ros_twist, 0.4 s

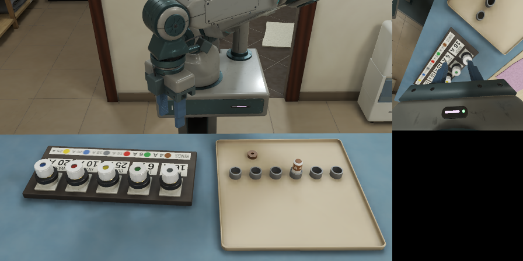R 468 -61 194, 1 -1 -100, 77 64 0, 48. Base. Camera 1145 -11 710, -77 0 -64, 1 100 -1

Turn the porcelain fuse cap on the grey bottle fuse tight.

twist: {linear: {x: -0.022, y: 0.003, z: 0.002}, angular: {x: 0.00, y: 0.00, z: 0.00}}
gripper: {position: 0.048}
cmd_vel: {linear: {x: 0.000, y: 0.000}, angular: {z: 0.000}}
